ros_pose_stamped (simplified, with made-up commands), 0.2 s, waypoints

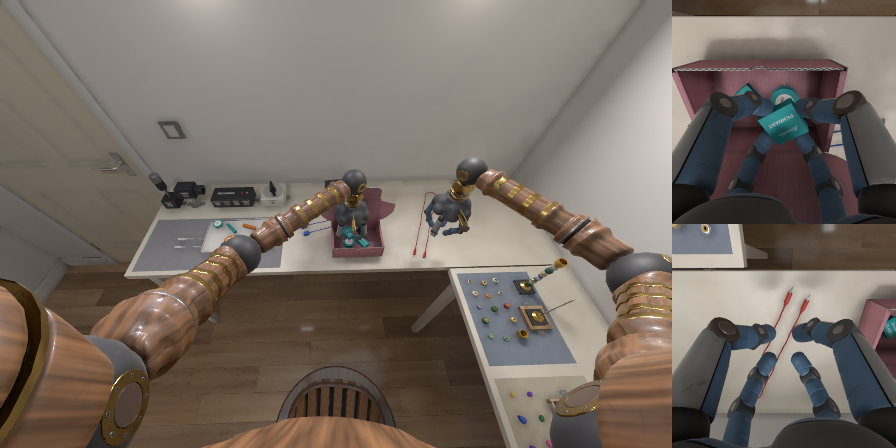R 697 -351 185, 0 0 -100, 63 78 0, 35, tips 0 -28 179, 27 0 179, 0 27 179, -27 0 179. L 708 -11 109, 0 0 -100, -78 63 0, 45, tips 0 32 179, 32 0 179, -1 -33 178, -33 0 178. Base. Camera 113 3 943, 60 5 -80, 8 -100 0
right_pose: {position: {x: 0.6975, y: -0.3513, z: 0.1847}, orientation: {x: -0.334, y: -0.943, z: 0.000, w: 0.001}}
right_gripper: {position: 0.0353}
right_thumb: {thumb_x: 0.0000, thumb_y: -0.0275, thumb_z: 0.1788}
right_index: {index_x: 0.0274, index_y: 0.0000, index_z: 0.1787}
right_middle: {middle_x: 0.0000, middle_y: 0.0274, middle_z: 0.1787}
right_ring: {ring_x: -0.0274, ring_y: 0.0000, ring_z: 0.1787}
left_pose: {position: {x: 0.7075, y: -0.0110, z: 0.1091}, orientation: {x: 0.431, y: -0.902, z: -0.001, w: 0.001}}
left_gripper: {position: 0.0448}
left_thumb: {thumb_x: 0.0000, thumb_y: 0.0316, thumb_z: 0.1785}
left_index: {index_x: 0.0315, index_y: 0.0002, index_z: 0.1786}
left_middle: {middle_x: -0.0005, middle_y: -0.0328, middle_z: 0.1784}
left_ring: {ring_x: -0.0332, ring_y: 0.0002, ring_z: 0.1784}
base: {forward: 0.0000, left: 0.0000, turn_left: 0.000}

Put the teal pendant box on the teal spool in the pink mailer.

right_pose: {position: {x: 0.6975, y: -0.3516, z: 0.1845}, orientation: {x: -0.334, y: -0.943, z: 0.000, w: 0.000}}
right_gripper: {position: 0.0349}
right_thumb: {thumb_x: 0.0000, thumb_y: -0.0282, thumb_z: 0.1793}
right_index: {index_x: 0.0273, index_y: 0.0000, index_z: 0.1790}
right_middle: {middle_x: 0.0000, middle_y: 0.0273, middle_z: 0.1790}
right_ring: {ring_x: -0.0273, ring_y: 0.0000, ring_z: 0.1790}
left_pose: {position: {x: 0.7111, y: -0.0105, z: 0.0963}, orientation: {x: 0.431, y: -0.902, z: -0.002, w: 0.001}}
left_gripper: {position: 0.0298}
left_thumb: {thumb_x: 0.0000, thumb_y: 0.0241, thumb_z: 0.1755}
left_index: {index_x: 0.0206, index_y: 0.0019, index_z: 0.1736}
left_middle: {middle_x: -0.0015, middle_y: -0.0208, middle_z: 0.1734}
left_ring: {ring_x: -0.0212, ring_y: -0.0016, ring_z: 0.1734}
